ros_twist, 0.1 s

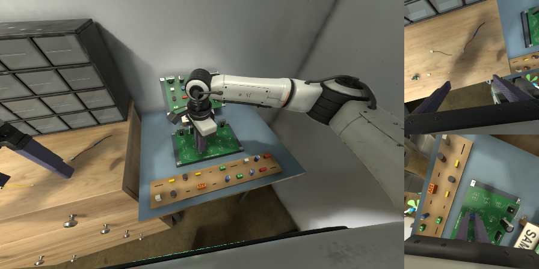R 455 -47 899, 0 0 -100, 94 34 0, 14. L 330 350 1037, 0 0 -100, 0 -100 0, 128. Base. Head -8 49. Camera 147 -11 1329, 65 -9 -75, -14 -99 0

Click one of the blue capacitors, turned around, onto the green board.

right_twist: {linear: {x: 0.120, y: 0.034, z: -0.003}, angular: {x: -0.01, y: 0.04, z: 1.96}}
right_gripper: {position: 0.000}
left_twist: {linear: {x: 0.000, y: 0.000, z: 0.000}, angular: {x: 0.00, y: 0.00, z: 0.00}}
left_gripper: {position: 0.128}
cmd_vel: {linear: {x: 0.000, y: 0.000}, angular: {z: 0.00}}
head: {pan: 0.00, tilt: 0.00}
